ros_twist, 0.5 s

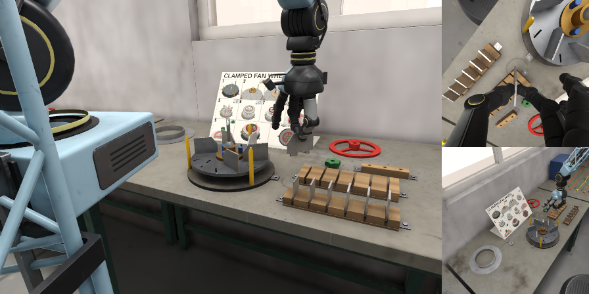R 521 -339 156, 3 0 -100, 85 52 2, 0, tips 0 -11 175, 30 96 176, 0 9 177, -30 108 171. Base. Camera -235 -378 400, 88 31 -35, 31 -95 -6

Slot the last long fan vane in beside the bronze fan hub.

twist: {linear: {x: -0.012, y: 0.208, z: 0.071}, angular: {x: 0.00, y: -0.04, z: -1.27}}
gripper: {position: 0.000}
thumb: {thumb_x: 0.000, thumb_y: 0.000, thumb_z: 0.000}
index: {index_x: 0.000, index_y: 0.000, index_z: 0.000}
middle: {middle_x: 0.000, middle_y: 0.000, middle_z: 0.000}
ring: {ring_x: 0.000, ring_y: 0.000, ring_z: 0.000}
cmd_vel: {linear: {x: 0.000, y: 0.000}, angular: {z: 0.000}}
